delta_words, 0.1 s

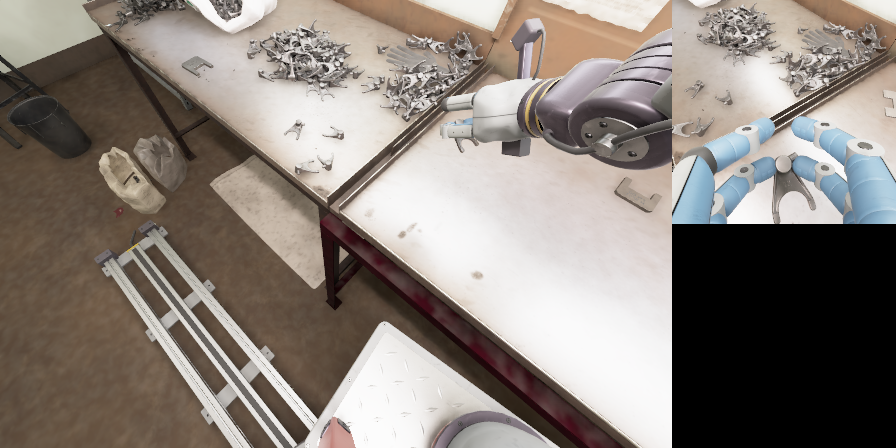R 199 302 371, -17 64 74, 97 -1 24, 14, tips 18 -15 147, 18 14 147, -18 15 145, -18 -14 144. Base. Camera 1264, 0 87 49, 100 0 0

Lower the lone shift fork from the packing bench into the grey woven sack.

R right 0 open 1t500499500i500500500m500488495r500511496 B505540523
